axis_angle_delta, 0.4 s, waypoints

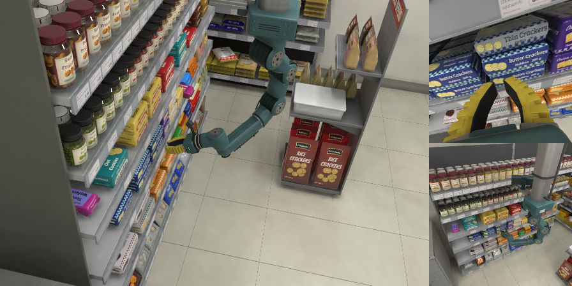R 345 140 801, 91 0 -42, 0 -100 0, 16. Base. Camera -61 1505 2039, 12 -75 -65, -98 -20 6

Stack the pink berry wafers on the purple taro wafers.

position: 0.0 0.0 0.0; rotation: -0.43 0.90 0.12 0.5; gripper: 1.5
base: 0.0 -12.3 -0.1
